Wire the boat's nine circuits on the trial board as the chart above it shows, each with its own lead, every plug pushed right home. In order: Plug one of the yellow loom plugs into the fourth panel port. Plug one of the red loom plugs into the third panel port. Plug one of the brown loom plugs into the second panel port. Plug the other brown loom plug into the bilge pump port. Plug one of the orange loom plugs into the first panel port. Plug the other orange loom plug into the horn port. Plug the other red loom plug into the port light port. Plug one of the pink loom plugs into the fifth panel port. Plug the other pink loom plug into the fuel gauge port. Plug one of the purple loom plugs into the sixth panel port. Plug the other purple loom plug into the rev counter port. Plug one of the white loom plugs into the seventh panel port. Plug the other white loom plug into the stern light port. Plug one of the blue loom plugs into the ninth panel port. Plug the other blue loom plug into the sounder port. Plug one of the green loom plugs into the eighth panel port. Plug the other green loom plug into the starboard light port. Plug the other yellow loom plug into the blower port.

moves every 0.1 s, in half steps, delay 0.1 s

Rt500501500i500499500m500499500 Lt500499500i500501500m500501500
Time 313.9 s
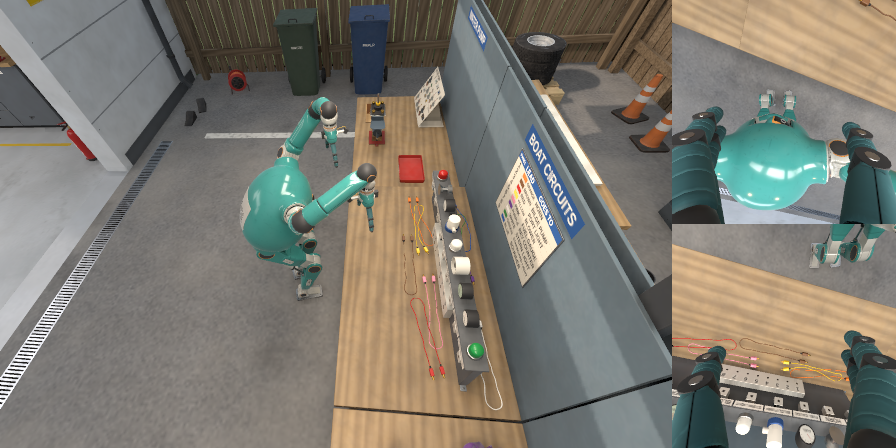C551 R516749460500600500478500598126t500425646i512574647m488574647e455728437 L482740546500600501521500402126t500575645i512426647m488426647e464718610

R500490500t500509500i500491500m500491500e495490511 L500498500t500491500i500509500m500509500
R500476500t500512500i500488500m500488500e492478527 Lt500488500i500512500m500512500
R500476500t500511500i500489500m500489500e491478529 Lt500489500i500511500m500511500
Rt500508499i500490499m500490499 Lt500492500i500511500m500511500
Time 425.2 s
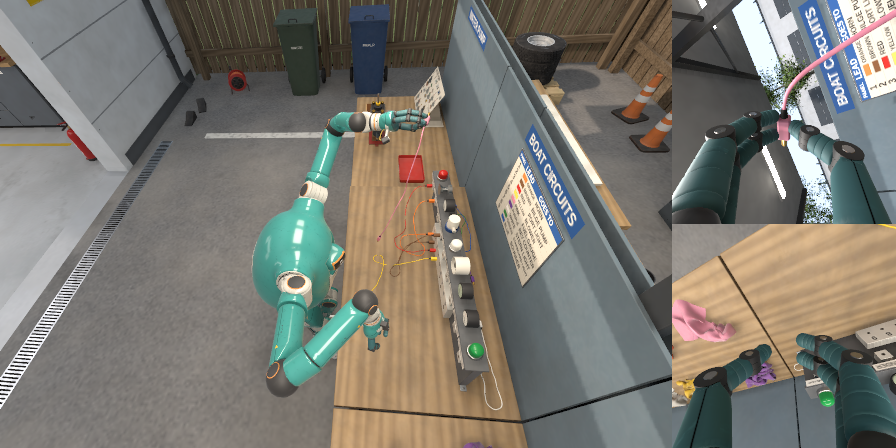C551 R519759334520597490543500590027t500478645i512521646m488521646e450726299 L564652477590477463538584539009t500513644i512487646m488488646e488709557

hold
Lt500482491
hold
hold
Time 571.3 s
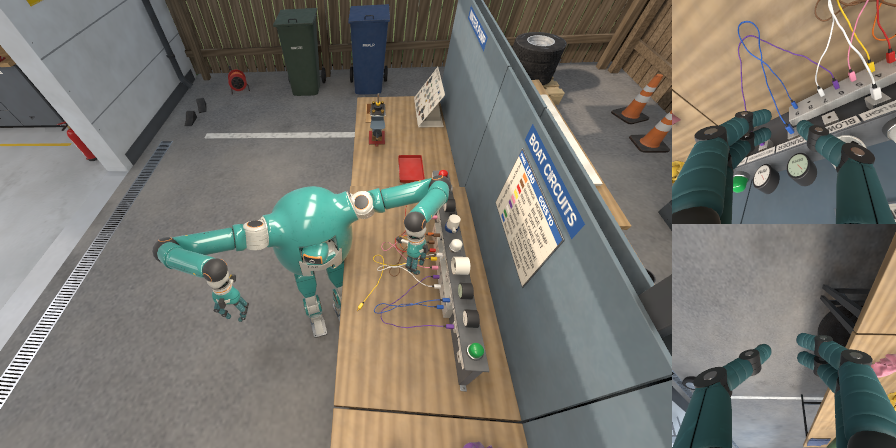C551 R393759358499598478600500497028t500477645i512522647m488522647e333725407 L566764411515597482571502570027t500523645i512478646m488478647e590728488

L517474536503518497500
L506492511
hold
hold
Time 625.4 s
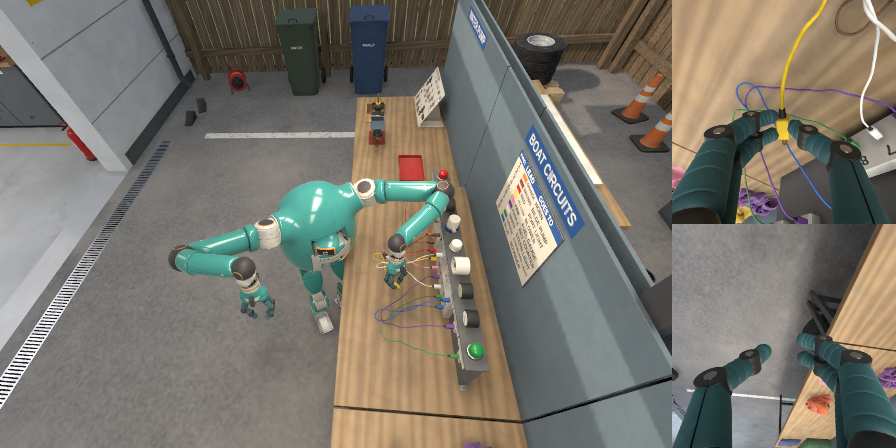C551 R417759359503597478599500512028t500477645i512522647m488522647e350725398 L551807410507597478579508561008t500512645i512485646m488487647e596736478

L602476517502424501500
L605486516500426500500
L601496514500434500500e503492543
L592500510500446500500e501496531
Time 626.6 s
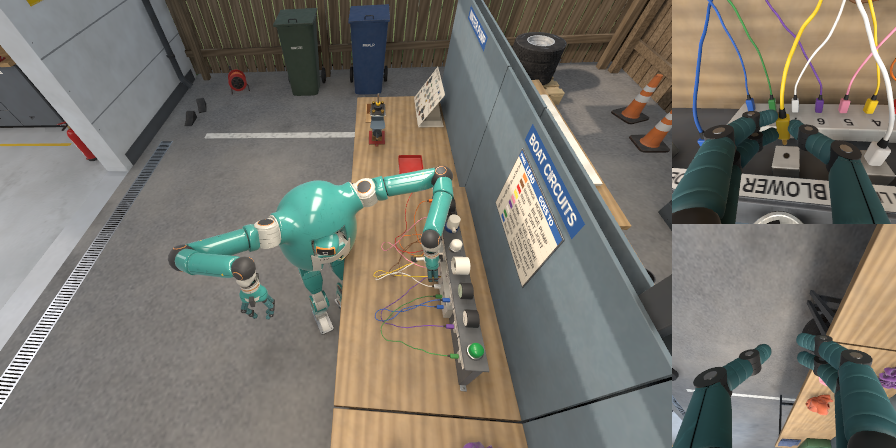C551 R417759358503598478599500512028t500477645i512522647m488522647e350724398 L585803414519597487519509598009t500512645i512485646m488487647e597733493

L517498501499500502500
L522498501
L524498500
L523500497
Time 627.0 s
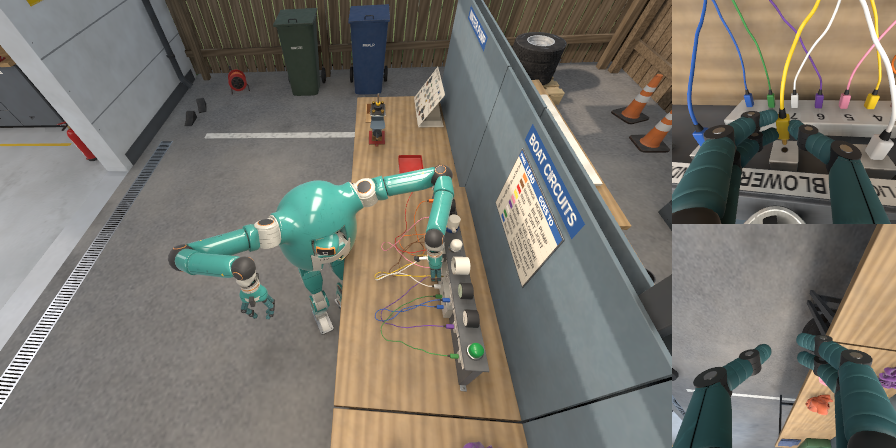C551 R417759359503598478599500512028t500477645i512522647m488522647e350724398 L590803415518597487519509598009t500512645i512485646m488487647e597734494

L519500496
L526500496
L532500497t500479489i500517493m500520491
L537502497500500500500t500476487i500519491m500522489
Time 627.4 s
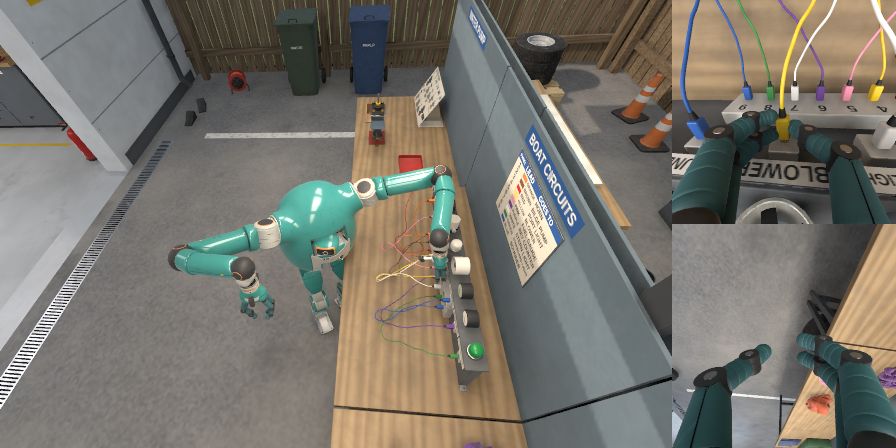C551 R416759359503597478599500512028t500477645i512522647m488522647e350724398 L594803414517598487519509598009t500512645i512485646m488488647e597734495

L539502496t500473485i500522490m500524488
Lt500471483
hold
L516502498
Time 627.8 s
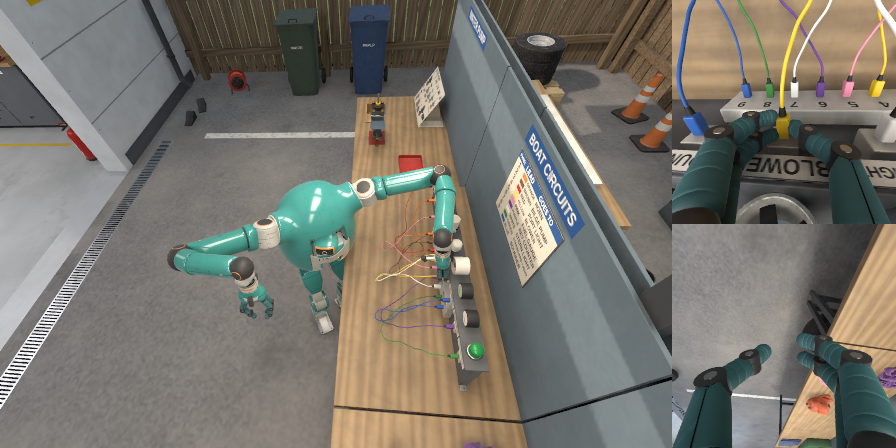C551 R416759359503597478599500512028t500477645i512522647m488522647e350724398 L595803414516598488520509598008t500512645i512485646m488488647e597734495

L504502500
L498502499
L494502499
L498502499
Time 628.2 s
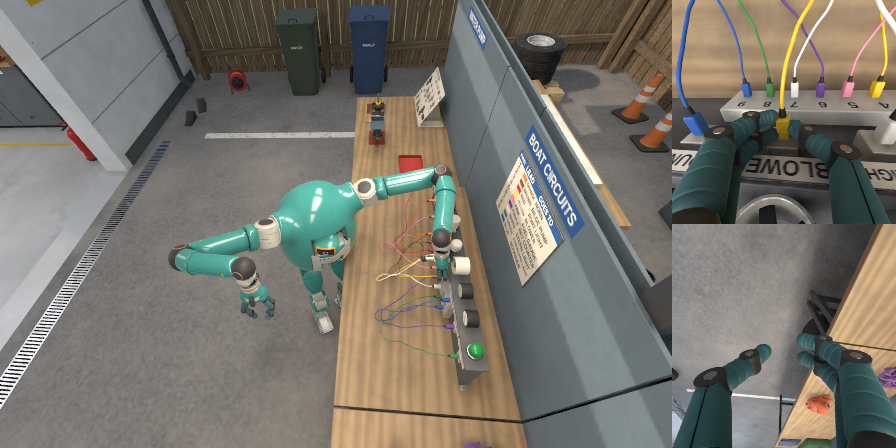C551 R417759358503598478599500512028t500477645i512522647m488522647e350724398 L595803414518598487519509598008t500512645i512485646m488487647e598734495

L504502500t500474485i500520491m500523489
Lt500473484i500521491
L504502500t500472483i500522490m500525488
hold
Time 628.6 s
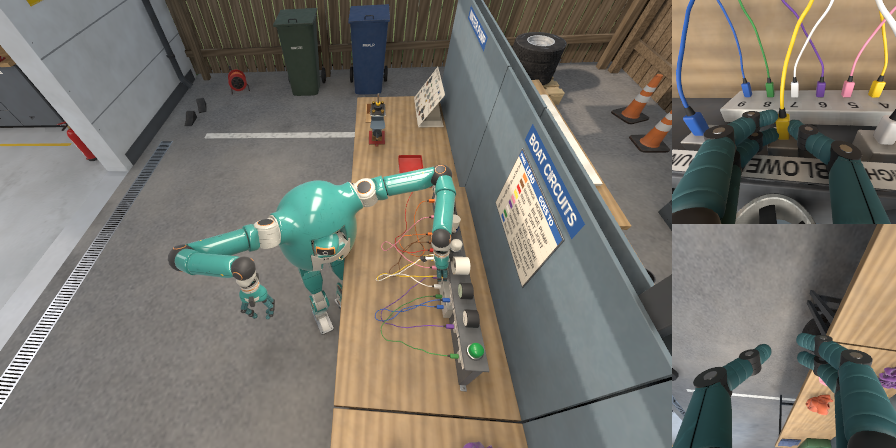C551 R417759359503598478599500512028t500477645i512522647m488522647e350724398 L595803414518598487519509598010t500513645i512485646m488487647e598734495

hold
L503502499t500485493i500512496m500513495
L500502500t500501500i500501500m500501500
L500500500t500501500i500499500m500499500
L497494501t500502500i500497500m500497500
L490468507502504501500t500503500i500496500m500496500
L480440515503510499500t500508500i500492500m500492500
L475420532502520496500i500495500
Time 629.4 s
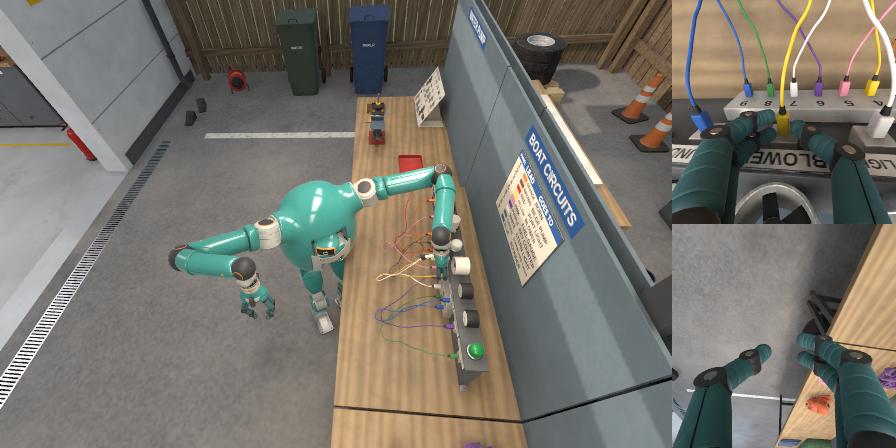C551 R417759358503598478599500512028t500477645i512522647m488522647e350724398 L593796415518598487523508597019t500518646i512480647m488482647e597732497

L474412550503528497500i500498500m500495499
L476406564506536496500
L475408570506540496500
L476412573506540496500
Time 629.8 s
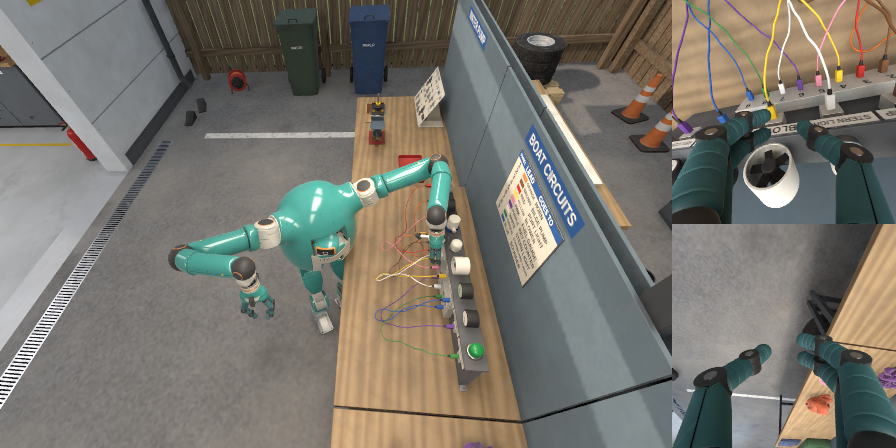C551 R417759358503598478599500512028t500477645i512522647m488522647e350724398 L587776428517597486546505588028t500523646i512478647m488478646e594727510

L479418567506538496500
L481430557506534496500m500501500
L486444546503528497500
L493470525503516499500
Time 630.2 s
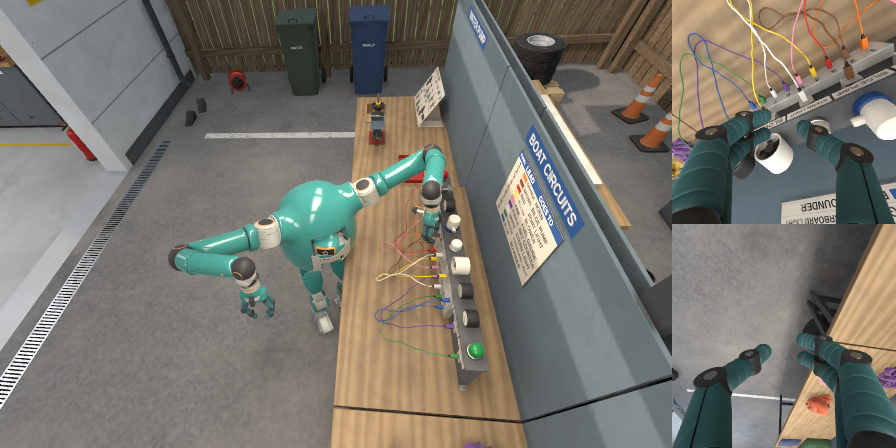C551 R417759358503598478599500512028t500477645i512522647m488522647e350724398 L583761441517597484567501574027t500523646i512478647m488478646e590725521

L497490507
hold
L501500498
hold
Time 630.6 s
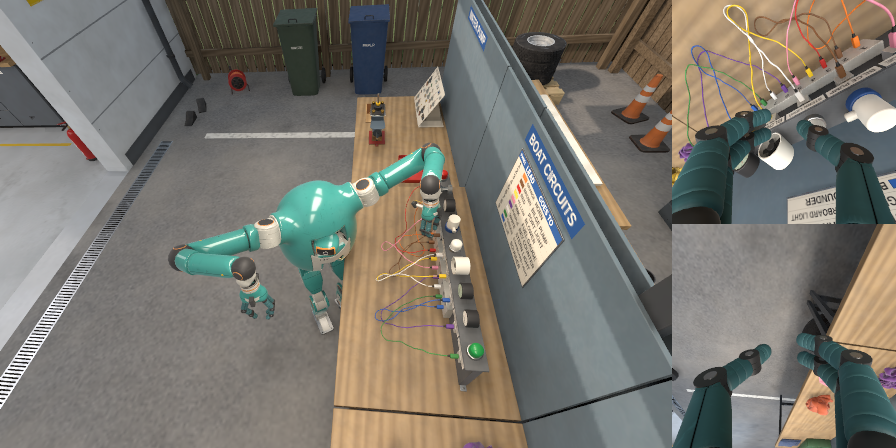C551 R417759358503598478599500512028t500477645i512522647m488522647e350724398 L582760442516597485569500573027t500523646i512478647m488478646e590725521

hold
hold
hold
hold
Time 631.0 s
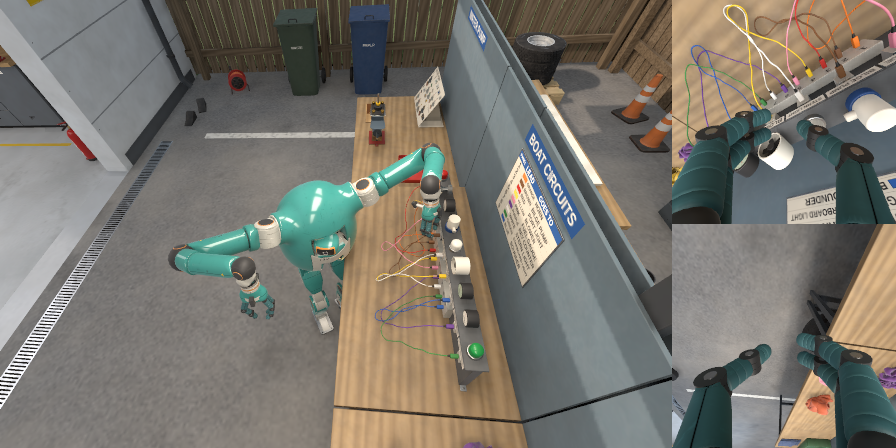C551 R417759358503598478599500512028t500477645i512522647m488522647e350724398 L582760442516597485569500573027t500523646i512478647m488478646e590725521

hold
hold
hold
hold
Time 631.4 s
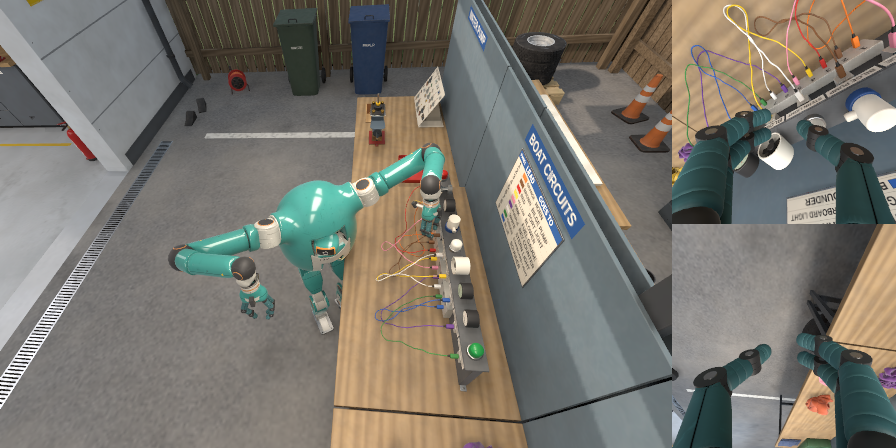C551 R417759358503598478599500512028t500477645i512522647m488522647e350724398 L582760442516597485569500573027t500523646i512478647m488478646e590725521

done
